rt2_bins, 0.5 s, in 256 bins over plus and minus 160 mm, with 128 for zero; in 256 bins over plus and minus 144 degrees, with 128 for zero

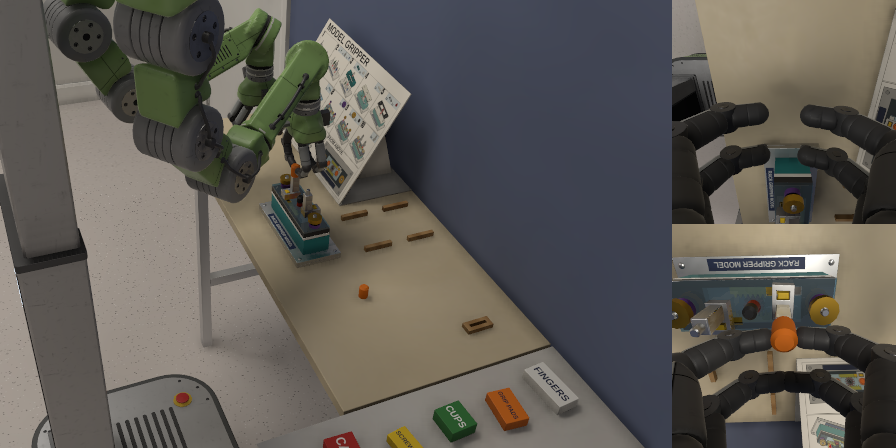R 418 65 137, 4 2 -100, -1 100 2, 13, tips 18 -14 131, 18 15 131, -18 5 127, -18 -5 127. L 386 249 121, 0 0 -100, 100 -3 0, 22, tips 18 19 131, 18 -19 131, -18 -18 130, -18 19 130. Base. Camera -173 -1188 1050, 38 70 -60, 90 -42 8

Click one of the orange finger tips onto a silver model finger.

0 128 129 127 128 128 131 224 128 113 137 128 152 144 128 143 138 128 113 138 128 128 128 128 128 128 210 128 128 128 128 128 128 128 128 128 128 128 128 128 128 128
